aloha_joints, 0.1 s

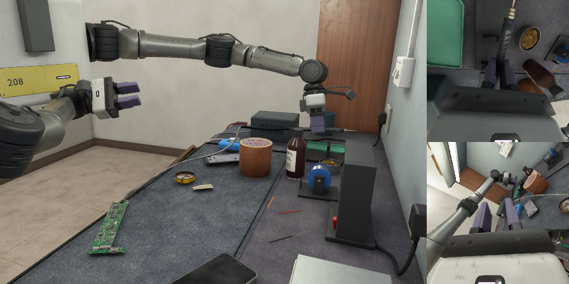R joints 69 2 -110 137 -38 -96 138, 289 135 983, 74 66 13, 50 -40 -77, 29. L joints 83 54 -96 50 104 -67 10, 640 544 852, 22 -15 -96, 27 -94 21, 12. Torso joints 252. Base. Camera 959 -408 1117, -58 76 -30, 80 60 -1
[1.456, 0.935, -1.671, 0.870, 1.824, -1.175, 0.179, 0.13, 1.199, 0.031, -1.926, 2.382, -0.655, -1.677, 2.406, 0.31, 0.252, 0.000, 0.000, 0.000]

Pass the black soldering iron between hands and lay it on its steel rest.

[1.433, 0.929, -1.665, 0.860, 1.825, -1.159, 0.172, 0.07, 1.199, 0.031, -1.927, 2.383, -0.655, -1.677, 2.406, 0.31, 0.252, 0.000, 0.000, 0.000]
